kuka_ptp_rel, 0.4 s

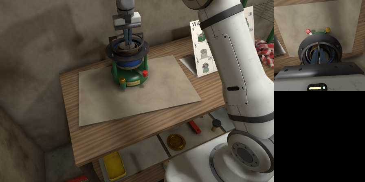R joints -11 34 76 0 70 21, 669 116 264, 1 0 -100, 17 98 1, 4. Torso joints 478. Base. Camera -30 349 697, 65 -24 -72, -39 -92 -5

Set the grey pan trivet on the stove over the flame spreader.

PTP_REL {A1 0.01, A2 0.47, A3 0.97, A4 0.00, A5 -1.45, A6 -0.01}
GRIP(0.0)
